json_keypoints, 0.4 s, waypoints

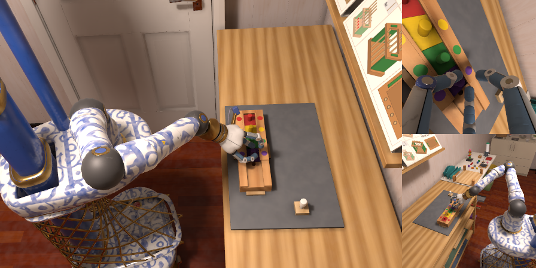R 532 -184 87, 72 -13 -69, 15 -93 33, 26, tips 0 -21 147, 18 11 146, -18 11 146. Base. Camera 203 -817 1093, 14 59 -79, 95 -31 -6
{"arm": {"points": [445.7, -168.3, 169.5, 528.2, -162.2, 79.6, 535.1, -204.9, 94.7], "thumb": [0.0, -20.6, 146.7], "index": [17.9, 10.6, 146.4], "middle": [-18.1, 11.3, 146.4]}, "base": [0.0, 0.0, 0.000]}

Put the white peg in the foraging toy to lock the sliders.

{"arm": {"points": [515.8, -317.6, 219.1, 562.9, -295.6, 107.6, 575.5, -347.3, 115.8], "thumb": [0.0, -25.1, 146.7], "index": [21.4, 12.3, 146.4], "middle": [-21.3, 12.9, 146.4]}}
